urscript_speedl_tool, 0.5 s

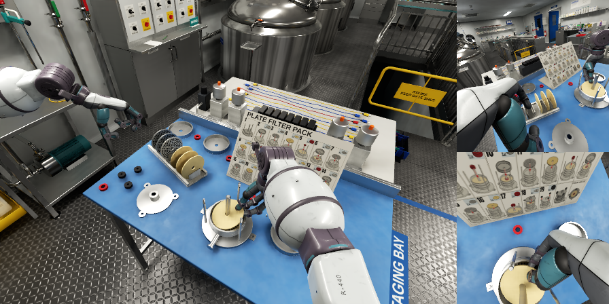R 65 684 450, -69 71 -14, 70 70 14, 0, tips 22 48 152, 30 68 155, 5 68 155. L -354 522 643, 24 93 -28, -76 1 -65, 26, tips 24 -26 134, 25 -90 136, 8 -54 93. Base. Camera 773, 2 68 73, 100 -2 0

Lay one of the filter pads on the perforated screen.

speedl(in_tool([-0.001, 0.025, -0.050, 0.00, 0.00, 0.00]), a=5) # right
rq_move(250) # right
set_thumb([-0.002, -0.023, 0.007]) # right
set_index([0.000, 0.019, 0.005]) # right
set_middle([-0.001, 0.012, 0.005]) # right
speedl(in_tool([-0.012, -0.124, -0.057, 0.00, 0.00, 0.00]), a=5) # left
rq_move(199) # left
set_thumb([0.000, 0.000, 0.000]) # left
set_index([0.000, 0.000, 0.000]) # left
set_middle([0.000, 0.000, 0.000]) # left
set_base([0.000, 0.000, 0.000])
